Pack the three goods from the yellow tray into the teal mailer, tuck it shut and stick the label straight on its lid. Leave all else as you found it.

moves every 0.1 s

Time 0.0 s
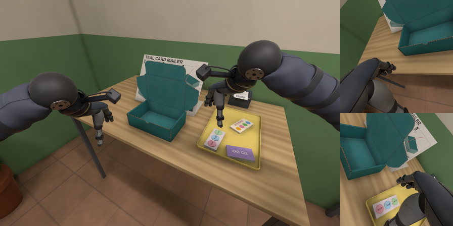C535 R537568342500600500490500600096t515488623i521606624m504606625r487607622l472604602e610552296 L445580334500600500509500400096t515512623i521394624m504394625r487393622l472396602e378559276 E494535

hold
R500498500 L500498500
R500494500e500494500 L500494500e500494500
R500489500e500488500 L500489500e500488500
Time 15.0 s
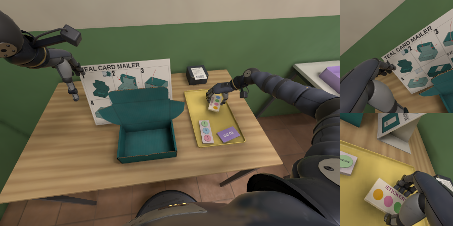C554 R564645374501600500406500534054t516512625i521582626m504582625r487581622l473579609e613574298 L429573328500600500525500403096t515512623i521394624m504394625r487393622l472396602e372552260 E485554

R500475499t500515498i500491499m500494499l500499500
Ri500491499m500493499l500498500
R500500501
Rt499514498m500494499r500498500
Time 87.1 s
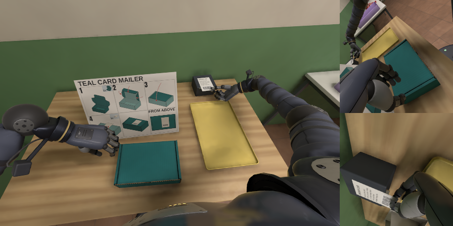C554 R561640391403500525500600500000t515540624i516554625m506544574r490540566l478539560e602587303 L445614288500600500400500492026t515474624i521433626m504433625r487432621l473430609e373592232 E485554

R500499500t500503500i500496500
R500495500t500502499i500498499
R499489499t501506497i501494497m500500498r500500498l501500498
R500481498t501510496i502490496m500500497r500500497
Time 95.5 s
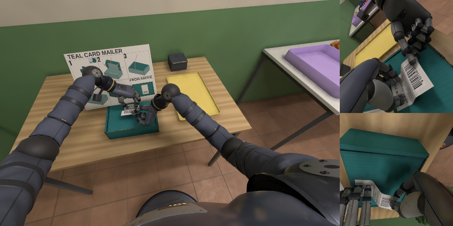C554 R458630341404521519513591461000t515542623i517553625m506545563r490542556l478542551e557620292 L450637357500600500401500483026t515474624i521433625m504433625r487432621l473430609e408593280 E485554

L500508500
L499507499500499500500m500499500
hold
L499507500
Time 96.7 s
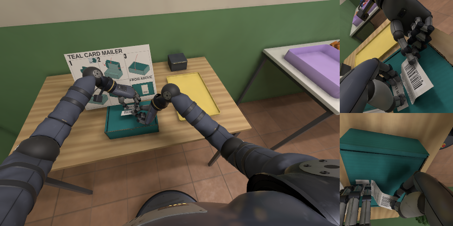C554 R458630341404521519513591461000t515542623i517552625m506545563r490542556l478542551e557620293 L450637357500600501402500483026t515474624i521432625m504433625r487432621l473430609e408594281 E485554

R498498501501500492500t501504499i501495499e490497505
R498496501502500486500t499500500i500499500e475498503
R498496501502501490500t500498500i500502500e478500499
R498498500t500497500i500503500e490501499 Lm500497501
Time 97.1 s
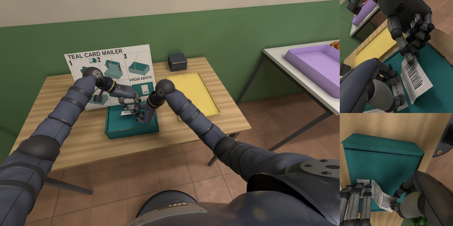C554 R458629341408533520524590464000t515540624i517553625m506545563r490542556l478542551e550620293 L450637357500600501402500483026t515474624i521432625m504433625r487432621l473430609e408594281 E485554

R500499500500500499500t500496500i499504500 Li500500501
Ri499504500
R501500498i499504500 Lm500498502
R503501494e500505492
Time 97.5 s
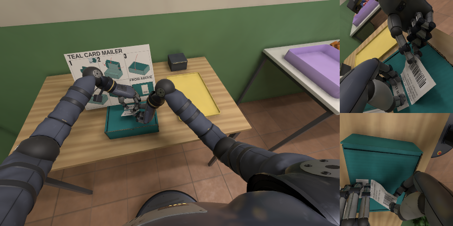C554 R458628340408534520525590464001t515537624i516560626m506545563r490542556l478542551e550620293 L450637357501600500402501483027t515474624i521433626m504432625r487432621l473430609e408594281 E485554

R504501491e499506489
R504499489i500498499e500506490 Lt499498500
R505498488i500497498e500506490 Lm499498501
R504498488i500496498e500506490 Li500500499
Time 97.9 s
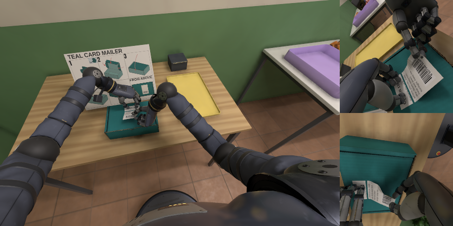C554 R460629337408534521525590464002t515536624i517561625m506545562r490542556l478542551e550623289 L451637357501600500401501483024t516472624i521432626m504433625r487432621l473430609e408594280 E485554

R502499491i500496498
Ri500495499 Lt497502501
hold
Ri499496499 Lt497504501
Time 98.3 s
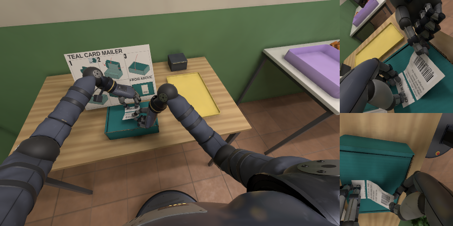C554 R460629335408534520525590464000t515536624i517558625m506545562r490542556l478542551e550624287 L451637357500600500402501483023t516471625i521433625m504433625r487432621l473430609e408594281 E485554

hold
Lt496505500
R506496500502499501500
R522488502509496502500 Lt496506500
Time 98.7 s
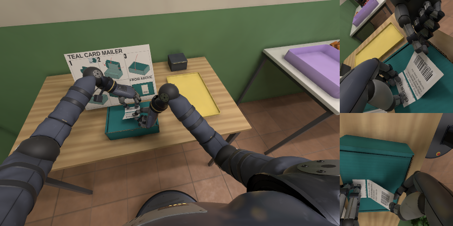C554 R462627335408532520524591467001t515536624i516559625m506545562r490542556l478542551e551624287 L451637357501600500402501483024t516471624i521432625m504432625r487432621l473430609e408594281 E485554

R538483504515493504500
R549482505517490508500 Lt496505501
R553483507518489511500i501498500 L499503497t501501500i500497501m501500500
R554486509518489513500 L500492494t502494499i499500500m501502499
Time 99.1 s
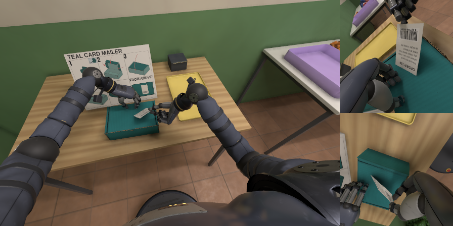C554 R483619337402515513515599495000t515536624i516557624m506545562r490542556l478542551e570624282 L450637356500600500402500482029t513476624i521432625m504432626r487432621l473430609e407594280 E485554

R554486510518489513500 L503485486t503490498i500503499m500503499
R554486510519489513500 L508490474m500503499
R546488507516491511500 L509503470t501503501i500500501m500499501
R525493504509495506500 L505512482
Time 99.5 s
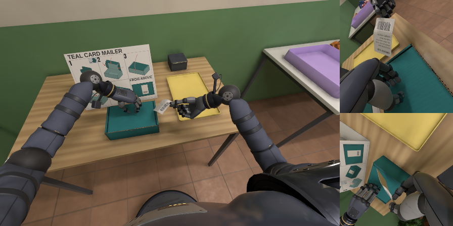C554 R504613340400497500497598520000t515536624i517557625m506545562r490542556l478542551e589621272 L453634347500600501402500482022t515470624i521433625m504434625r487432621l473430609e402598274 E485554

Ri500501500 L501513495m500498500
L499509500
Ri499501500 L500499498
L501490492
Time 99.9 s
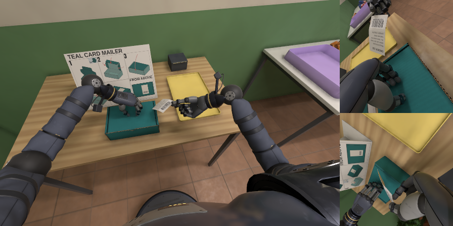C554 R504613340400497499497598521000t515536624i516558625m506545562r490542556l478542551e591621271 L454636345500600500402500482026t516474624i521433626m504432625r487432621l473430609e402599272 E485554

L503486486e489498493
L504495479
L504505478
L502511486
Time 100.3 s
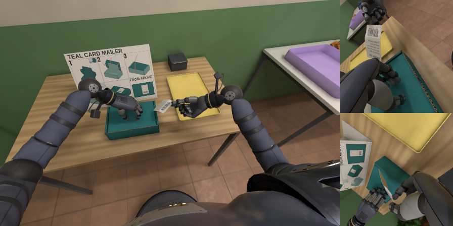C554 R504612340400497499497598521000t515536624i516558625m506545562r490542556l478542551e591621271 L455635337500600500402500482026t516474624i521433626m504432625r487432621l473430609e398601267 E485554

Ri500501500 L501511496
hold
hold
Lt499500500
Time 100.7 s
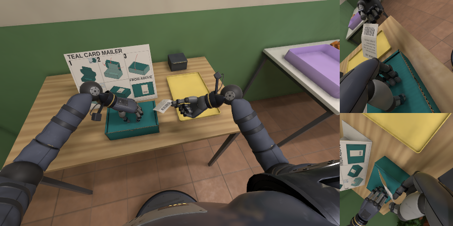C554 R504613340400497499497598521000t515536624i516559625m506545562r490542556l478542551e590621271 L455637337500600500402500482026t516474624i521433626m504432625r487432621l473430609e398602266 E485554

hold
hold
hold
Li501499499
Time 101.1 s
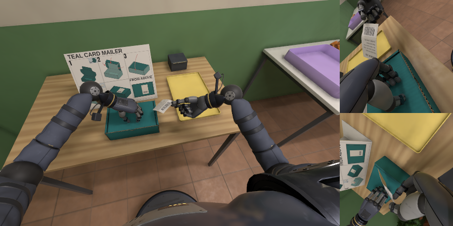C554 R504613340400497499497598521000t515536624i516559625m506545562r490542556l478542551e590621271 L455637337500600500402500482026t515474624i521433626m504432625r487432621l473430609e398602266 E485554

R500500499i501499501 L499501500
hold
L499501500t499500500i500500501
L499501500
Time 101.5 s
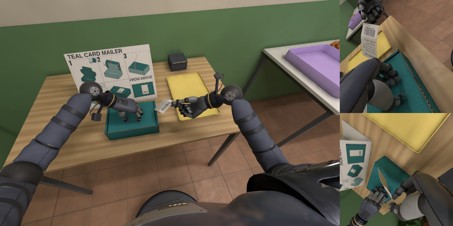C554 R504613340400497499497598521000t515536624i517558626m506545562r490542556l478542551e590621271 L455637337500600500402500482026t515473624i522432625m504432625r487432621l473430609e398602266 E485554

Ri500500499
hold
Ri499500499 Li499501499
hold
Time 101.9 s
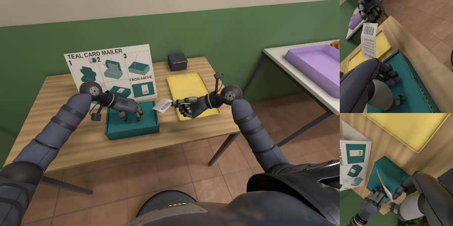C554 R504613340400497499497598521000t515536624i517558625m506545562r490542556l478542551e590621271 L455637337500600500402500482025t515473624i521433625m504432625r487432621l473430609e398602266 E485554

hold
Rt500491500i499509500m500499504r500500503l500499503 L498488500t499509500i500492500m500493500r500493500l500493500
Rt500482500i499521500r500499504 L494475498500498500500t499520499i500484500m500485500r501488500l500485500
Rt500475500i499532499m500499507r500498507l501498506 L480472494501494498500t500522500i500479501m500484501r500482500l500480499
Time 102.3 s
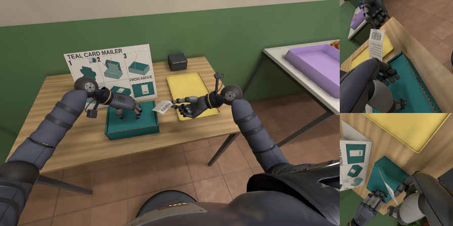C554 R504613340400497499497598521019t515524624i515573625m506544566r490541559l478541553e590621270 L453631336500600500402500480049t514486624i521421625m504422625r488423622l473418609e396600266 E485554

R500500499t500476500i500534497m500499506l500499503 L465477490502490496500t501514500i500486500m500486500r500486500
Ri500526496m500500506r500499504 L457481487502488496500m500492500r500491500
Ri500515497m500500504r500500502l500500502 L455482487502487496500r500496500l500499500
Ri500505500r500500502 L454483487502486496500
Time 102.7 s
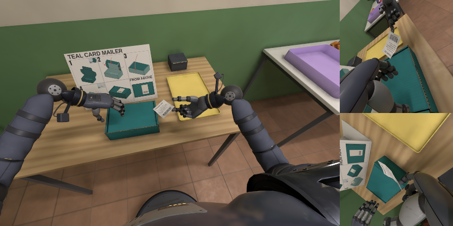C554 R504613340400497499497598521054t515505624i515604621m506543573r490540564l478540557e591621271 L434622331506600505408507462069t515496624i521411625m504411625r487411622l473408608e385598253 E485554

Ri500498502 L455483487501486496500
Ri500494503m500500501r500500501l501500501 L455482487501487496500
Ri500492502 L454482487502487495500
Ri500491502l500500501 L454483487502486495500
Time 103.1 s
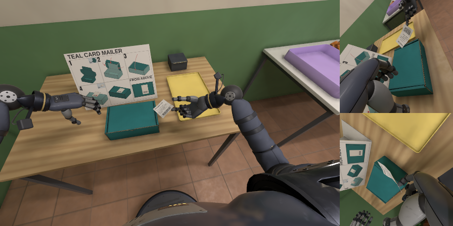C554 R504613340400497499497598521051t515504624i515597624m506543574r490540566l479540558e591621270 L414614325512599509419515444070t515496624i521411625m504411625r487410622l473408608e375593238 E485554

Ri500492501 L458484487501487496500
Ri500493501l500499501 L475490492501493498500
Ri500495501 L492497498500498500500
Ri500496501
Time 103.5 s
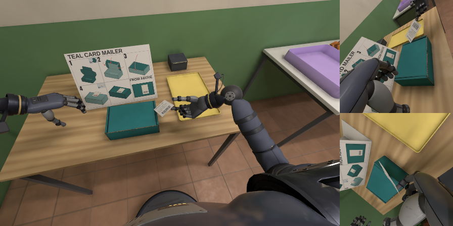C554 R504613340400497499497598521047t515504624i515589626m506543574r490540566l479539559e591621271 L405610323513598512425518437070t515496624i521411625m504411625r487410622l473408608e371589229 E485554

hold
hold
hold
Ri500501500
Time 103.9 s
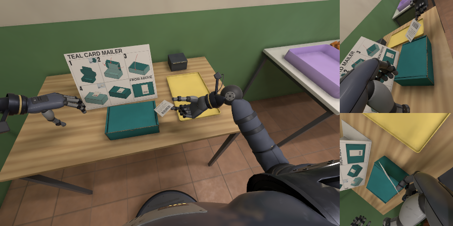C554 R504613340400497499497598521046t515504624i515587626m506543574r490540566l479539560e591621271 L405611323513598511424517437070t515496624i521411625m504411625r487410622l473408608e371589229 E485554

hold
Li500499500
Ri500501499 Lt500503501i499496501m500510497r500504500l500501500
Lt500508500i497490500m500527486r500520493l501514503
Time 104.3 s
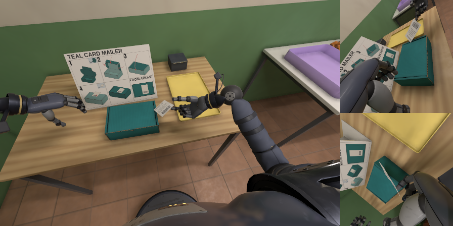C554 R504613340400497499497598521047t515504624i515588625m506543574r490540566l479539560e591621270 L405611323513598511424517437070t515498625i520408626m504418623r487413621l473410609e371589229 E485554

Lt500513499i495489499m501542464r501543474l505539495
Ri499501500 Lt500513498i496489498m502532457r503543452l507551471
Ri499501500 Lm501515471r499525456l504535452
Lm501503489r501506473
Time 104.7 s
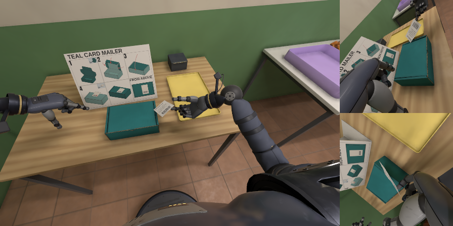C554 R504613340400497499497598521047t515504624i514590625m506543574r490540566l479539560e591621270 L405611323513598511424517437071t515512623i516395624m506456580r489460572l479464571e371589229 E485554

Lm501501494l499499481
Ll501499496
Lm500500496r501500499l501500498
Ri501500500 L502500500497497497500t500493502i499511502l501499498
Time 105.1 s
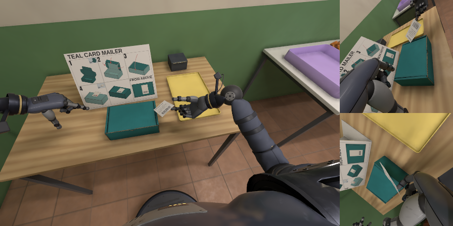C554 R504613340400497499497598521047t515504624i514590625m506543574r490540566l479539560e591621270 L405611323514598511425517436071t515512623i516395624m506457575r490460567l479462561e371589229 E485554

L506500500490490491500t500488502i499517502r500500499
L510499500484485485500i500515501
L512499500481483483500t500489500i500510500
L512500499481483483500t500491499i500510499
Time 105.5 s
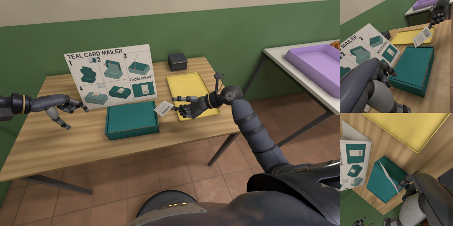C554 R504613340400497499497598521047t515504624i515590625m506543574r490540566l479539560e591621270 L410610322535594492445514418047t515497625i515414626m506457574r490460566l479461560e372590231 E485554

L512501499481483484500t500491500i500510500
L512501498481483484500t500490500i500511500e500500499
Ri500500501 L513501498481483483500t500489500i500512500
L514501498481483483500t500491500i500511500
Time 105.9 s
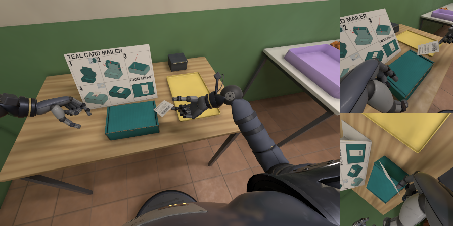C554 R504613340400497499497598521047t515504624i515590626m506543574r490540566l479539560e591621270 L417610321560577480470498405027t515485625i515429626m506457574r490460566l479461560e372591231 E485554

L515502498480484484500t500491500i500506500
L516502498480484484500t500490500i500503500
L517503498480484484500t500499499i500504499
Ri500499499 L518503497479484484500t500493498i501511497m500500498r500500498l500500498
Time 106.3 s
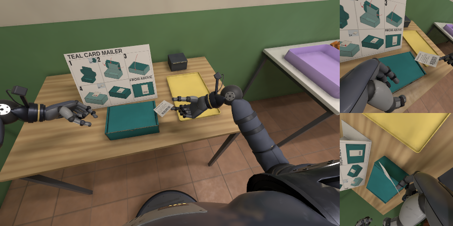C554 R504613340400497499497598521047t515504624i515590626m506543574r490540566l479539560e591621270 L425610320582553477490473404016t515477624i515435625m506457574r490460566l479461560e373593229 E485554

L519503497479484484500t500498500i500501500m500499500r501500500l500500499
L520503497479484485500t501491499i501505499m500500499r500500499l500500499
L521504497479485485500t501486497i501510497m500500497r500500497l500499498
L522504498479485484500t500500501i499496501m500500501r500500501l500500501
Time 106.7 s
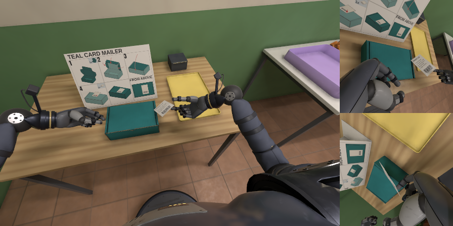C554 R504613340400497499497598521047t515504624i515589625m506543574r490540566l479539560e591621270 L435611319596525485502444417000t516466622i516444623m506457571r490460563l478460558e374595226 E485554

Ri499501500 L523505498478485484500r500500502
L523506498478485484500t499507502
L524507498478486485500
L525507498478486485500
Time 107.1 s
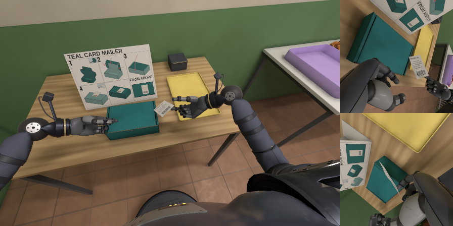C554 R504613340400497499497598521047t515504624i514589625m506543574r490540566l479539560e591621270 L445613319600499503502419441012t515473625i515434626m506456574r490460566l478461560e375598224 E485554

L526507499478486484500
L527508499477487484500
Ri501500500 L528508500477487484500
L528509500477487485500e506507503
